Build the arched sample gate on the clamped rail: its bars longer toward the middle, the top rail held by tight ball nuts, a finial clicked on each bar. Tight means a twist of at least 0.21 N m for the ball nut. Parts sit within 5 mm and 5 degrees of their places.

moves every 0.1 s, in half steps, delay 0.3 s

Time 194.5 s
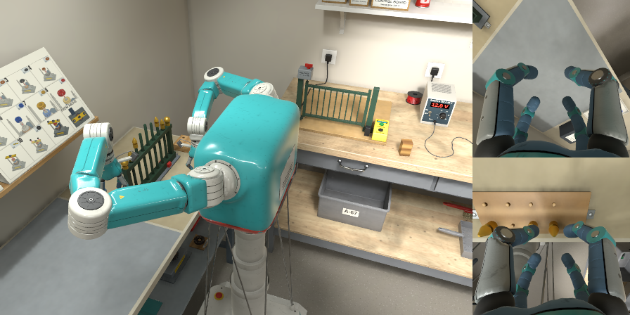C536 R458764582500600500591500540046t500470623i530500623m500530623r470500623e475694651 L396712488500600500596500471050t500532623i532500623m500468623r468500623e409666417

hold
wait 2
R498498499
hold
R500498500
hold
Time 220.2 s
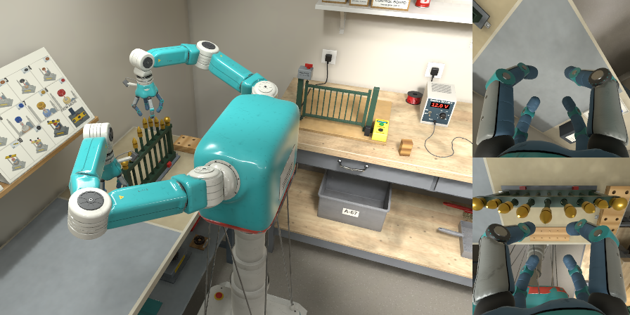C536 R412698592500600500591500541061t500462623i537500623m500536623r463500623e466658639 L396712488500600500596500471050t500532623i532500623m500468623r468500623e409666417

R602468495
R584472497
R563480498
R535488498
R511496498
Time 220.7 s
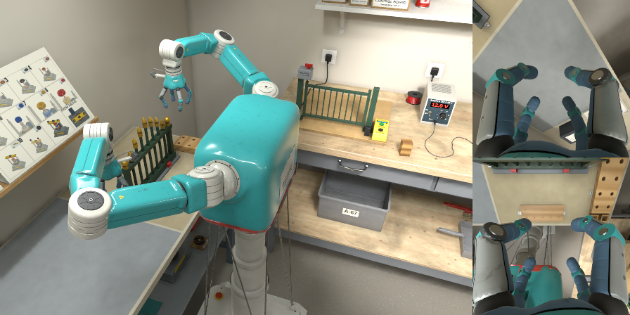C536 R440689592499600501591500541069t500459623i541500623m500541623r459500623e481651649 L396712488500600500596500471050t500532623i532500623m500468623r468500623e409666417

hold
hold
hold
hold
hold
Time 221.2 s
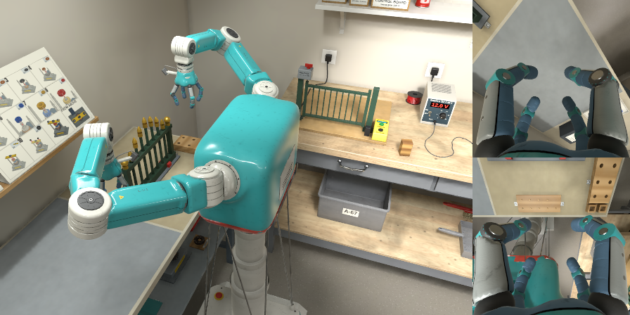C536 R449687591500600501591500541069t500458623i541500623m500541623r459500623e486650651 L396712488500600500596500471050t500532623i532500623m500468623r468500623e409666417

hold
hold
hold
hold
hold
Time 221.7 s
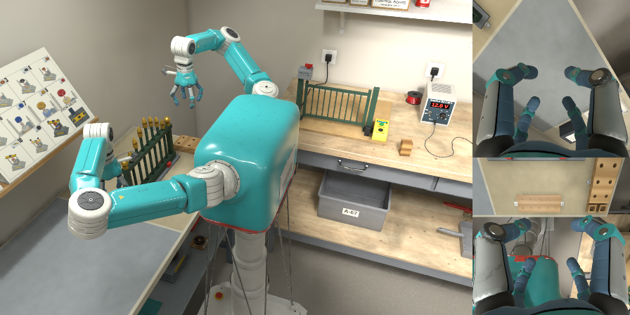C536 R449687591500600501591500541069t500458623i541500623m500541623r459500623e486650651 L396712488500600500596500471050t500532623i532500623m500468623r468500623e409666417

hold
hold
hold
hold
hold
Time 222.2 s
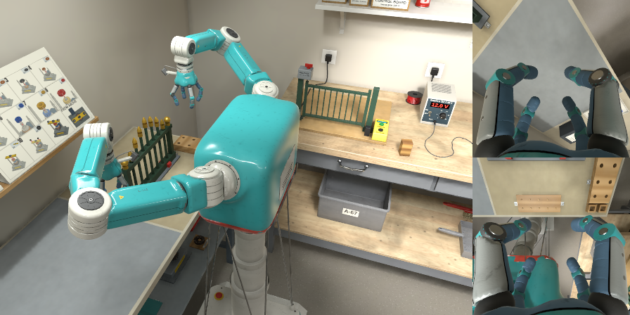C536 R449687591500600501591500541069t500458623i541500623m500541623r459500623e486650651 L396712488500600500596500471050t500532623i532500623m500468623r468500623e409666417

done
